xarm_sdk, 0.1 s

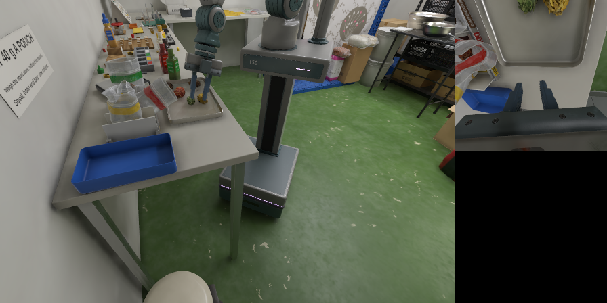R 479 -156 919, 38 -6 -92, -59 75 -29, 30. Base. Camera 1029 191 1236, -69 -30 -66, -40 92 0
arm.set_servo_cartesian([478.6, -155.6, 918.9, -162.5, 14.6, -137.5])
arm.set_gripper_position(236)
base.move(0.0, 0.0, 0.0)

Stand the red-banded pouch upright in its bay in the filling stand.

arm.set_servo_cartesian([484.2, -165.7, 908.0, -151.5, 13.3, -137.5])
base.move(0.2, 0.0, 0.0)
